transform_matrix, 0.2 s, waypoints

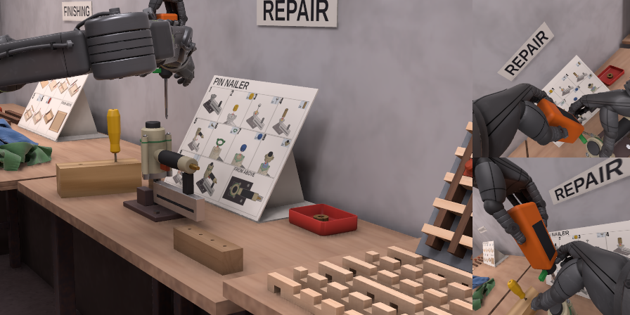R 500 -81 299, -14 87 -47, 99 16 0, 73, tips 13 -3 105, 17 84 104, 4 81 105, -11 82 102, -23 82 89. L 522 -71 382, -1 0 -100, -100 8 1, 35, tips 16 -12 105, 19 -61 106, 4 -59 105, -10 -57 101, -24 -55 92. Base. Camera -239 -1509 422, 53 82 -19, 84 -54 0
right matrix: -0.073 0.987 -0.145 0.500 0.460 0.162 0.873 -0.081 0.885 -0.003 -0.466 0.299; gripper: 0.073; thumb: 0.013 -0.003 0.105; index: 0.017 0.084 0.104; middle: 0.004 0.081 0.105; ring: -0.011 0.082 0.102; little: -0.023 0.082 0.089
left matrix: -0.076 -0.997 -0.008 0.522 -0.997 0.076 0.002 -0.071 -0.001 0.009 -1.000 0.382; gripper: 0.035; thumb: 0.016 -0.012 0.105; index: 0.019 -0.061 0.106; middle: 0.004 -0.059 0.105; ring: -0.010 -0.057 0.101; little: -0.024 -0.055 0.092
base: 0.000 0.000 0.000

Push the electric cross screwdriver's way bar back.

right matrix: -0.079 0.987 -0.142 0.519 0.463 0.162 0.871 -0.108 0.883 0.003 -0.470 0.315; gripper: 0.070; index: 0.018 0.078 0.106; middle: 0.004 0.082 0.105; little: -0.023 0.081 0.089
left matrix: -0.111 -0.994 0.003 0.520 -0.994 0.111 0.005 -0.066 -0.006 -0.002 -1.000 0.388; gripper: 0.020; thumb: 0.017 -0.059 0.084; index: 0.017 -0.036 0.097; middle: 0.005 -0.045 0.099; ring: -0.009 -0.048 0.098
